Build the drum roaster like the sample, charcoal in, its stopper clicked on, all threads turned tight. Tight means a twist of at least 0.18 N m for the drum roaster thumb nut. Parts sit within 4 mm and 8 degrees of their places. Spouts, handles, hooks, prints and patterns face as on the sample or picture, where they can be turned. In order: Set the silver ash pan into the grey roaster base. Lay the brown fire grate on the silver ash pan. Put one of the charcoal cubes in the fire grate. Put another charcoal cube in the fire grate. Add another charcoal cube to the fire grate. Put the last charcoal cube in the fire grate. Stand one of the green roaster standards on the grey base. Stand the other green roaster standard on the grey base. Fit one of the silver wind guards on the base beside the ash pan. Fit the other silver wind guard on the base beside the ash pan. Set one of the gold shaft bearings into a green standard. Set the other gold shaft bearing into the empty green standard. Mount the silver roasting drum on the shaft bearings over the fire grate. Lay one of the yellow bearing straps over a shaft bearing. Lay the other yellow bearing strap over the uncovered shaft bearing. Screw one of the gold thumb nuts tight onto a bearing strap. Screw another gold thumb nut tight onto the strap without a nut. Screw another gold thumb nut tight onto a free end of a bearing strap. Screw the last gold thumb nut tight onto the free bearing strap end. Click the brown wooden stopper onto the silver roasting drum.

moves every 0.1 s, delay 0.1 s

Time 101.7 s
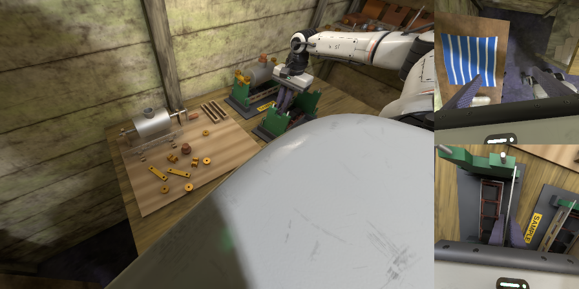C550 R566624396500600500435500576014e598540331 L360565231500600500570500572128e398499166 E454550

R498474499
R487469495
R474471492
R462483488500501500500
R452496485500502500500
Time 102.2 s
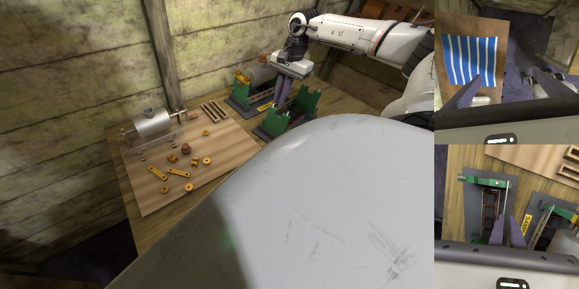C550 R558611394500600500435500576014e598539330 L360565231500600500570500572128e398499166 E454550

R449502484499503500500
R448503484
R449502484500502500500e479504515 Le500500500
R449502484500502500500e477502515
R449501484500502500500
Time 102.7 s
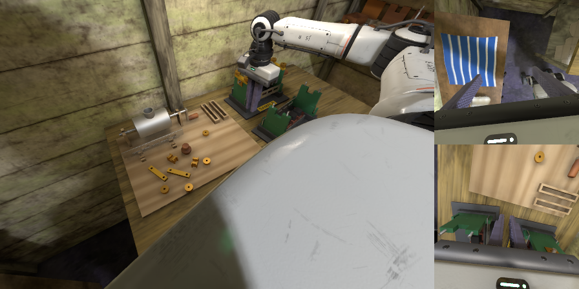C550 R530612385501600500438500579014e589542337 L360565231500600500570500572128e398499166 E454550

R449503483500502500500
R449503484500502501500
R449502484500502501500
R449502484500502500500
R449502484500502500500
